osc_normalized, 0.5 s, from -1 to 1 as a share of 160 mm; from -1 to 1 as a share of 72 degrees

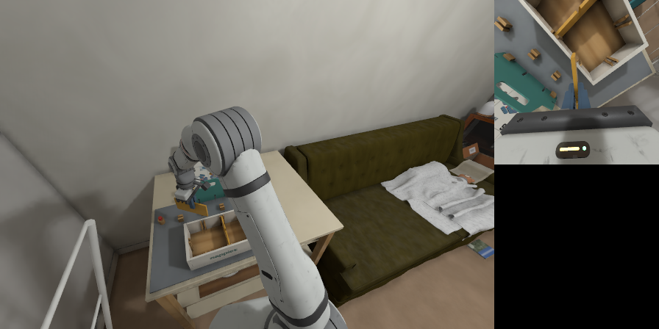R 529 271 180, 0 0 -100, -89 45 0, 5. Base. Camera 8 134 782, 77 -14 -62, -18 -98 0

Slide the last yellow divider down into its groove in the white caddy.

[-0.450, -0.152, 0.005, 0.001, -0.005, -0.497, 1.00, 0.000, 0.000, 0.000]
